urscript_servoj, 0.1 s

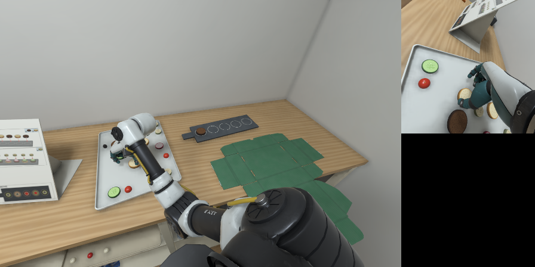R joints 34 -1 98 21 -98 -31, 561 -155 54, 0 0 -100, 77 64 0, 42, tips 15 8 124, 15 86 126, 6 43 74, -10 40 66, -22 39 60. Torso joints 338. Base. Head -46 40. Camera 71 -64 586, 50 -55 -67, -72 -69 3
servoj([0.5914, -0.0221, 1.7038, 0.3745, -1.7166, -0.5337])
rq_move(143)
set_thumb([0.015, 0.008, 0.124])
set_index([0.015, 0.086, 0.126])
set_middle([0.006, 0.043, 0.074])
set_ring([-0.010, 0.040, 0.066])
set_little([-0.022, 0.039, 0.060])
set_torso([0.338])
set_base([0.000, 0.000, 0.0000])
set_head([-0.8087, 0.7012])

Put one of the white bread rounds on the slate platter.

servoj([0.5822, -0.0298, 1.7162, 0.3395, -1.7049, -0.4937])
rq_move(144)
set_middle([0.006, 0.044, 0.074])
set_ring([-0.010, 0.040, 0.065])
set_little([-0.021, 0.039, 0.059])
set_base([0.000, 0.000, 0.0003])
